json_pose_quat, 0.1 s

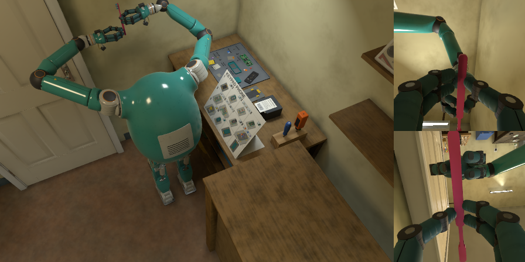R 425 -4 1347, -2 100 -3, -100 -2 1, 7, tips 0 -12 145, 12 11 146, -12 12 146. L 422 27 1285, 0 -100 -1, 100 0 2, 12, tips 0 15 146, 12 -14 147, -12 -14 146. Base. Camera -1017 249 2275, 53 -24 -82, -45 -89 -3
{"right": {"position": [0.425, -0.004, 1.347], "rotation": [0.487, -0.509, 0.504, 0.500], "gripper": 0.007, "thumb": [0.000, -0.012, 0.145], "index": [0.012, 0.011, 0.146], "middle": [-0.012, 0.012, 0.146]}, "left": {"position": [0.422, 0.027, 1.285], "rotation": [0.502, 0.506, 0.497, -0.494], "gripper": 0.012, "thumb": [0.000, 0.015, 0.146], "index": [0.012, -0.014, 0.147], "middle": [-0.012, -0.014, 0.146]}, "base": [0.000, 0.000, 0.000]}

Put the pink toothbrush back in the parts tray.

{"right": {"position": [0.426, -0.004, 1.346], "rotation": [0.486, -0.508, 0.505, 0.500], "gripper": 0.000, "thumb": [0.000, 0.011, 0.133], "index": [0.012, -0.011, 0.134], "middle": [-0.012, -0.007, 0.137]}, "left": {"position": [0.423, 0.024, 1.284], "rotation": [0.502, 0.505, 0.498, -0.494], "index": [0.012, -0.013, 0.146], "middle": [-0.012, -0.014, 0.147]}}
